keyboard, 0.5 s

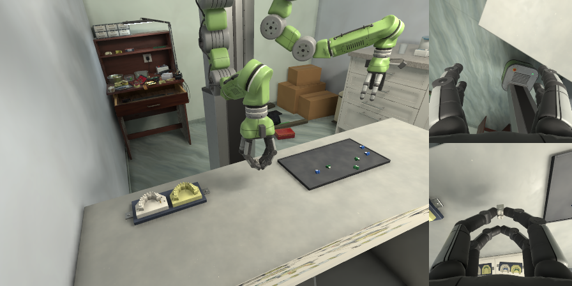R 102 423 588, 3 99 -13, 99 -1 17, 7, tips 18 -12 146, 18 12 146, -18 6 144, -18 -6 144. L 661 382 1009, 0 100 0, -66 0 -75, 126, tips 18 74 147, 18 -74 147, -18 -74 147, -18 74 147. Base. Camera 504, -4 50 86, 100 7 0

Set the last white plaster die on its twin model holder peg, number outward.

R> a131 r1 s49 q11 x7
